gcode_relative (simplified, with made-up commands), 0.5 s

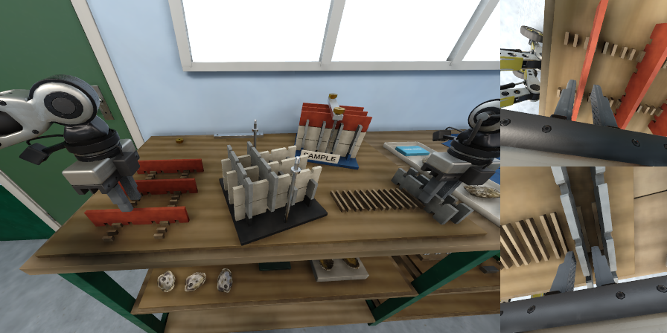R 501 -393 901, -1 0 -100, 22 -98 0, 24. L 331 314 942, 0 0 -100, 98 22 0, 24. Base. Head 10 36. Camera 127 15 1212, 80 14 -58, 17 -99 0

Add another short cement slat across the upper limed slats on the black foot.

T1 G91 G1 X0.2 Y0.5 Z-0.2 A0.0 B0.0 C0.0 S0.4
